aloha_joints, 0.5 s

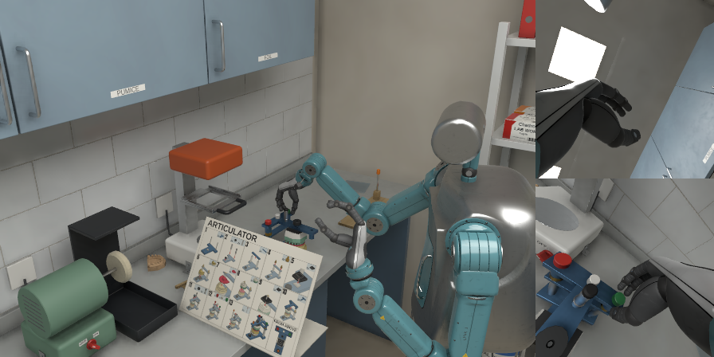R joints 46 12 5 90 -7 -97 20, 587 -371 1061, 2 1 -100, 85 -53 1, 33, tips 15 23 124, 24 71 126, 6 70 125. L joints 0 8 -1 138 6 25 -5, 384 216 1344, 85 -7 52, 53 9 -84, 36, tips 15 -21 124, 24 -72 126, 6 -72 125. Torso joints 387. Base. Camera 270 1334 1896, 21 -90 -38, -98 -22 -2
[-0.001, 0.148, -0.019, 2.403, 0.100, 0.444, -0.095, 0.38, 0.015, -0.021, 0.124, 0.024, -0.072, 0.126, 0.006, -0.072, 0.125, 0.802, 0.204, 0.082, 1.572, -0.120, -1.696, 0.341, 0.34, 0.015, 0.023, 0.124, 0.024, 0.071, 0.126, 0.006, 0.070, 0.125, 0.387, 0.000, 0.000, 0.000]

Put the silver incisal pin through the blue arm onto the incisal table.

[-0.001, 0.148, -0.019, 2.403, 0.100, 0.444, -0.095, 0.38, 0.015, -0.021, 0.124, 0.024, -0.072, 0.126, 0.006, -0.072, 0.125, 0.870, 0.211, 0.075, 1.580, -0.121, -1.769, 0.325, 0.36, 0.015, 0.021, 0.124, 0.024, 0.072, 0.126, 0.007, 0.072, 0.125, 0.387, 0.000, 0.000, 0.000]
